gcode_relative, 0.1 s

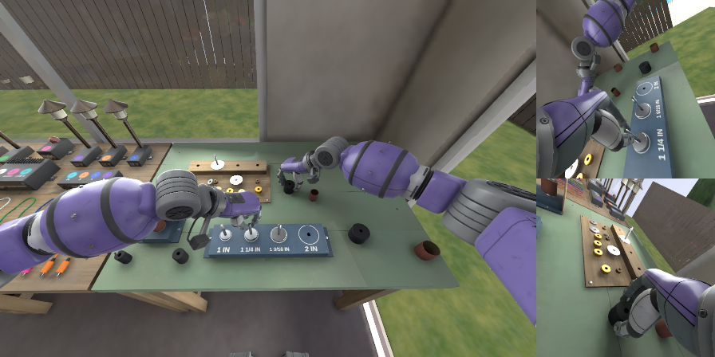R 566 -77 34, 0 0 -100, 64 77 0, 36, tips 15 21 125, 24 72 126, 6 72 125, -10 40 66. L 380 50 89, 2 -4 -100, -50 87 -4, 0, tips 16 -37 124, 16 -56 125, 7 -45 64, -10 -42 57. Base. Head 0 48. Camera 150 0 529, 67 0 -74, 0 -100 0

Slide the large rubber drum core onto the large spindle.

T1 G91 G1 X0.0 Y0.0 Z0.0 A0.0 B0.0 C0.0 S36.2
T1 M100 (thumb) 0.0 1.9 -0.4
T1 M100 (index) 0.1 -3.1 -0.4
T1 M100 (middle) 0.0 -2.6 -0.3
T1 M100 (ring) -1.0 -0.5 -0.1
T2 G91 G1 X0.0 Y0.0 Z-1.4
